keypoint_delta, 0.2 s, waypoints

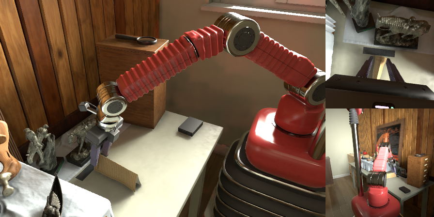R -212 618 661, -26 95 14, 47 0 88, 51. Camera 1416, 1 53 85, 100 -2 0

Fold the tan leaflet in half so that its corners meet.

R501500500497500501497500500
